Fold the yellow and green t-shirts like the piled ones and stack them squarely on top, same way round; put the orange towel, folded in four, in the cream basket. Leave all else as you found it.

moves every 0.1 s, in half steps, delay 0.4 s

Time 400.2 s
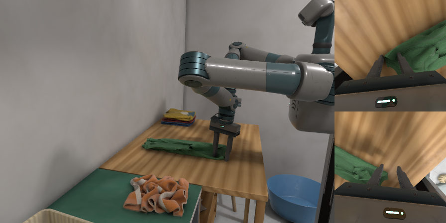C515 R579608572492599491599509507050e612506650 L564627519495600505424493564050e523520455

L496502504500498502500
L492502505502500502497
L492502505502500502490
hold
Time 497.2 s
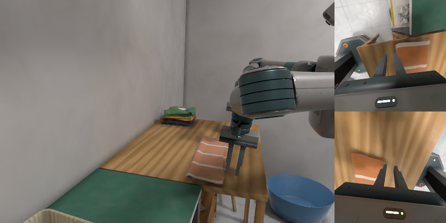C515 R593617572489599494596509472026e645529646 L562617465495599512406491532024e551525377

hold
R502492504500494500524 L493488514498494500526
R503486508502484500500 L482478529498490498500
R503474514502474500500 L468462552496482496500
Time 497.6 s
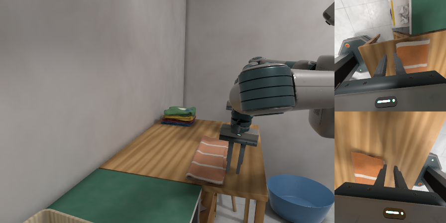C515 R593616572491599494596507473026e644528645 L563616465496599511406493533024e551525377

R504466520504464502500 L459450569494476494500
R504462522504460502500 L452442581494470494500
R504462522504456502500 L451440589494466494500e466456598
R502466520506456502500 L455448593494464494500e468462602
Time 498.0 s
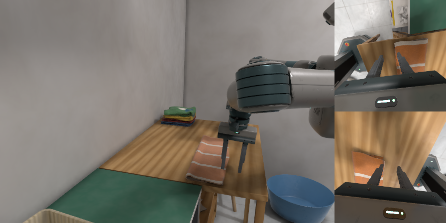C515 R594615573491599494597507477050e645528646 L561614467496599510405493530050e550524379

R499470518506454502500 L461458595494462494500e472466610
R497480512506454502500 L466470598494460496500
R495488508506454500500 L471482596494458496500
R494494504506456500500 L477492595494456498500
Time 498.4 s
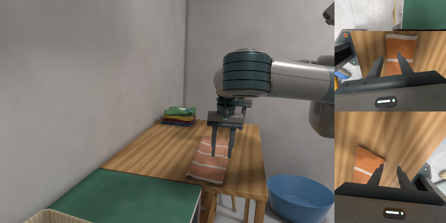C515 R594609576491599494600509499050e649525647 L553605480499600506401498514050e545518392

R492496503506458500500 L479496593494456498500
R490498501504460502500e486492493 L483498593494456500500
R490498501504462502500 L483498591496454500500
R490498501504462502500 L487498589496454500500
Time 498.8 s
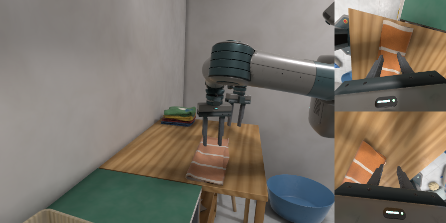C515 R593606579491600495596509525050e651523647 L547601496501600502400502492050e540513409

R490498503504462502500 L487498587496454500500
R488498503504464500500 L491498588496456500500
R488498503504464500500 L493498590496456500500
R486498503504466500500 L499498592496454502500
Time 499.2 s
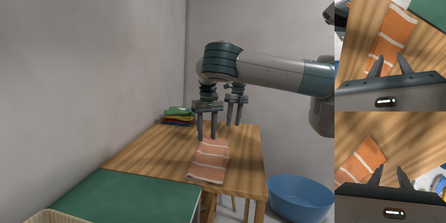C515 R592606579492600496589509544050e650522647 L545601509503600499405502470050e538513427

R488498501504464502500 L503498594496454502500
R486498501504464502500 L510498599496454502500e524502610
R486498501504464502500 L518500604496456502500
R486500501504464502500 L526502608496458504500
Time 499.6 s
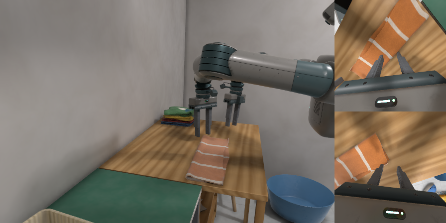C515 R589606580492600496577509563050e648521646 L543601525504600497417502444050e539513442

R486502501504464500500 L532506611498460504500
R486508497504466500500 L534516611498462504500
R485514493504470500500e478500494 L536524611498464504500
R485520489502472502500e475504490 L536534607498468504500
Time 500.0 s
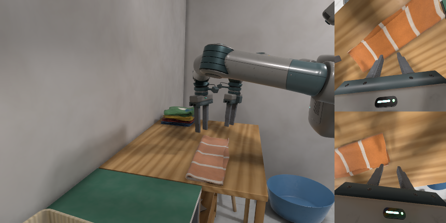C515 R587606581492600496563508578050e647521646 L544601542504600495434499425050e542514459

R485526487502474502500 L538540607500470504500
R485528485502476502500 L538544605500474504500
R485528483502478502500 L536546601500476504500
R487524485502482500500 L531542587500480504500
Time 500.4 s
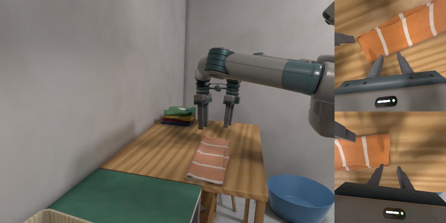C515 R585608581492600497547506588050e644522645 L549604560504600493451496413050e549516478

R491518487502486500500 L525532568502484504500
R495512492 L517520541
hold
hold
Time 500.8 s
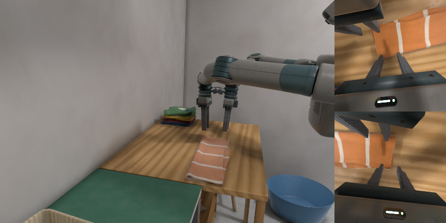C515 R582613579492600497535506594050e640523644 L555611577504600492465494407050e559524497

hold
hold
hold
hold
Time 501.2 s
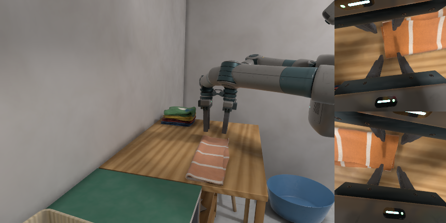C515 R581615578492600497530505595050e637524643 L558615584503600493470494405050e567529506

hold
R502496496
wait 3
R500504498500500500495 L502504498500500500495
R500512498 L502512500
R500524500e498510502 L502524500498500500500e511540511
R500532502498498502500e502520502 L504532502e511566509
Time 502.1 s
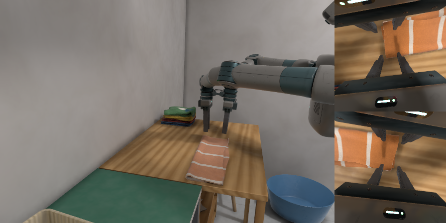C515 R581615577492600497530505595050e637524643 L558615584503600493470495405050e567529506

R500538502 L504538502e513594509
R500538502 L502538500e514602503
R500534500 L500528496e512580503
R500526500
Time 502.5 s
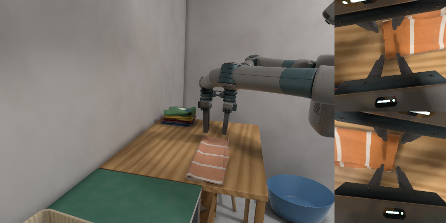C515 R581617577492600497530506595045e637525643 L558617585503600493470494405045e568531506

R502516500
hold
hold
hold
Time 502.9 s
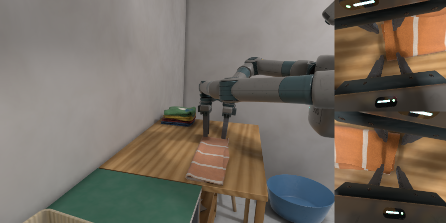C515 R581623578492600496530507595045e637528643 L558623585504600492470494405045e569545506

hold
R500500496 L502500498
R500502496 L502502498
R500504496 L502504496
R500504498 L502504496
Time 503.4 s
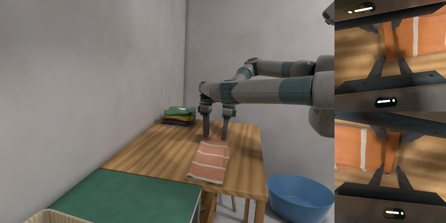C515 R581625578491600496530507595045e637529643 L558623585503600492470494405045e569547506

R500504498 L502504496
R502504498 L502504496
R502504498 L502504496
R502506498 L502506496
R500506498 L500506496
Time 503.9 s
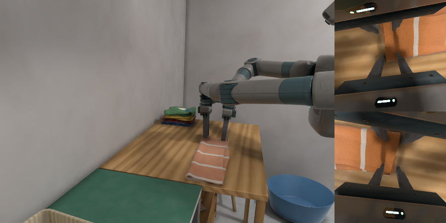C515 R580626578491600496530507595045e637530643 L558624585503600492470494405045e569547506

L500506496
L500504496
L502506496
hold
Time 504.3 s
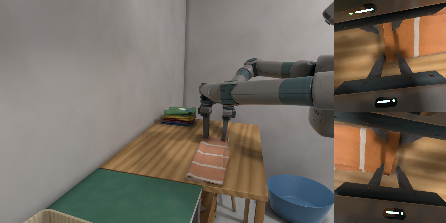C515 R580627578491600496529507595045e637530643 L558625585503600492470494405045e569548506

hold
hold
R502502498
hold
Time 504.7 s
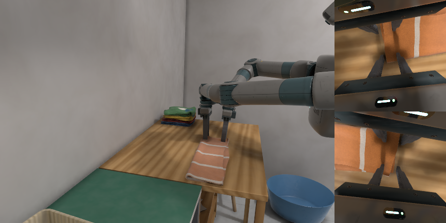C515 R580627578491600495529507595045e637531643 L558626585503600492470494405045e569549506

hold
R500502494500500500485 L500500494498500500485
R499502490498500502500 L499500490
R499502490 L499500488496500502500
R499502492 L499500490498500502497
R498502494498500500500
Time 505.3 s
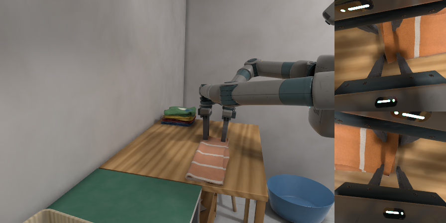C515 R580627578491600495529507595042e637531643 L558627585503600492470494405045e569549506

L500500494500500500500
R500502496
hold
hold
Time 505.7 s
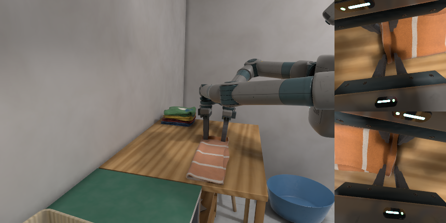C515 R580627577490599494529509595030e637531643 L558627584502600490470492405028e569549506

R500502494500500500490 L500500494500500500490
R499502490498500502490 L499502492498500500500
R499502490498500502495 L499502490498500500497
hold
L498502494
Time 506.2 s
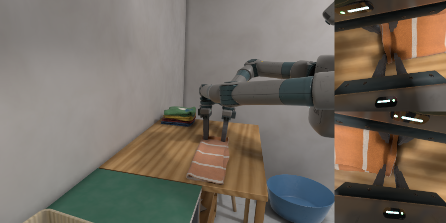C515 R580627577491599493529509595030e637531643 L558627583502599490470491405028e569549506

hold
hold
hold
hold
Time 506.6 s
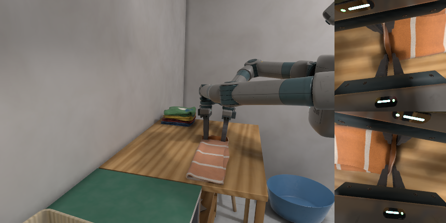C515 R580627576490599492529511595015e637532643 L557627583502599489470491405016e569549506

R502502496500500498492 L498502494500500502492
R501502492500500498492 L499502490500500502492
R501504492 L497504490500500502494
L497502490500500500494
L496502494500500500495
L498502494500500500495
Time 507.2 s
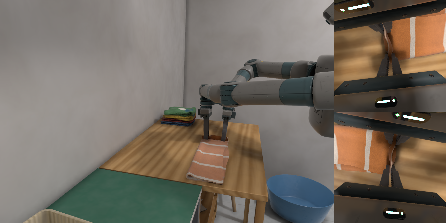C515 R579627576490599492529511595008e637532643 L557627582502599489470490405012e569549506

L498504496500500500495
hold
hold
hold
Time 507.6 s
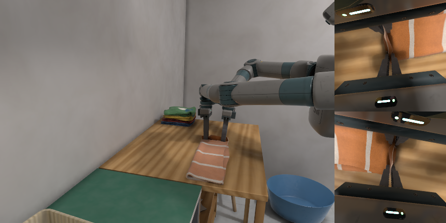C515 R579627575490599492529511595008e636532642 L557627582502599489470490405009e568549505

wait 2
R502490496 L498490494
R501474492 L497476492
R497452482502500500500 L493454481
R494434471 L492434471502500500500
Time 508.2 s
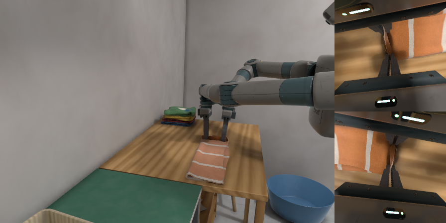C515 R579627575490599492529511595008e636532642 L557627581503599489469490405006e568549505

R491426457504500498500 L489426457504498500500
R488430447506502498500 L486428447506498498500
R485436439506500496500e435456461 L483434437
R483444433506500496500 L481440432506500498500
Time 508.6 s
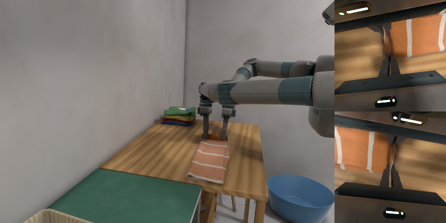C515 R579623574490599492529511595007e636530642 L557623580502599489469490405005e567547504

R483450429506500496500 L481446428506500498500
R482454426506500498500 L480452424506500498500
R480458422506500498500 L480456422506500496500
R480464420506500498500 L478462420506500496500
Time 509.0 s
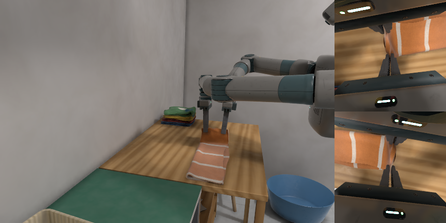C515 R576612566491599495530507595007e629524638 L554612572503600492470493405005e558541494

R480468420506500496500 L478466418506500496500
R478472418506500496500e422472422 L478470416506500496500
R478474418508500497500 L478472416506500496500
R478478416508500499500 L478476416508498497500
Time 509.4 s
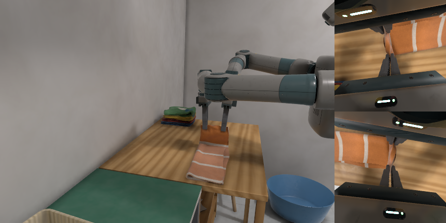C515 R573605554492600499530504595007e617518630 L551605561504600495470497405005e549538480

R478482416508500499500 L476482414
R478486416506500498500 L476486414508500499500
R476488414506500498500 L478488416508500499500
R476492414506502498500 L478490416508500497500
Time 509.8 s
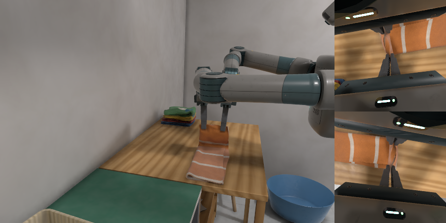C515 R569600541494600503530499595007e604513618 L548601548505600499470501405005e542536465

R478494414508500497500e443492401 L478492414506500496500
R478494418508500499500 L478494416506500496500
R481494428506500498500 L481494428
R486496443504500498500 L486496445504500498500
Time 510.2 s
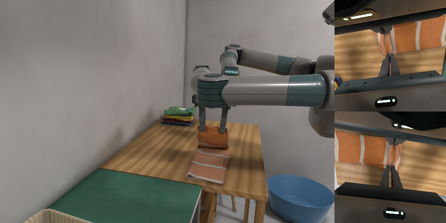C515 R566598528495600506530495595007e594511604 L544598535506600504470505405005e538536449

R493498465 L493496465
R497498484502500500500
hold
hold
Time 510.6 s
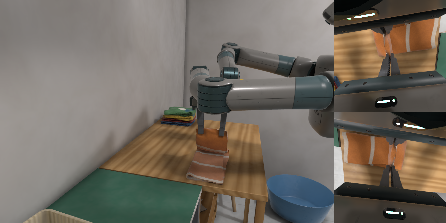C515 R562598515496599511530491595007e585509589 L540598522508599507470509405005e537537434

hold
hold
hold
R504500502 L502498502
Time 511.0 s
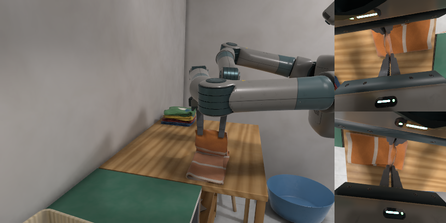C515 R561598512497599512530490595007e583509584 L539598519508599508470510405005e537538429

hold
L504498502502500500500
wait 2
R502498500
hold
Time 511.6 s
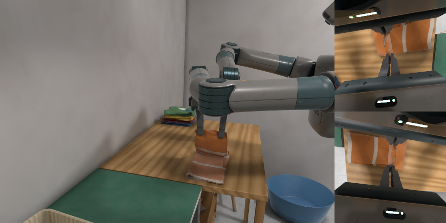C515 R561598512497599512530490595007e583509584 L539598519508599507470510405005e537538429

R500498498 L500498498
R499498488 L497498488
R494500473502500500500 L494500473502500498500
R488502451504500498500 L488502453504500498500
R483504433506500498500 L483504435506498496500
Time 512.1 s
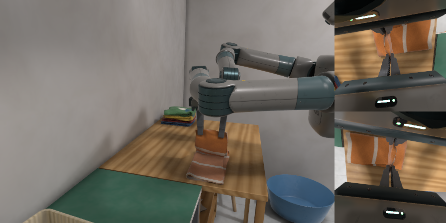C515 R561598512497599512530490595007e583509584 L539598519508599508470510405005e537538429

R480506422508500499500 L480508422508500497500
R478510418508500499500 L478510418508500497500
R478512418508500499500 L478514418506500496500
R478516418506500498500 L480516420506500498500
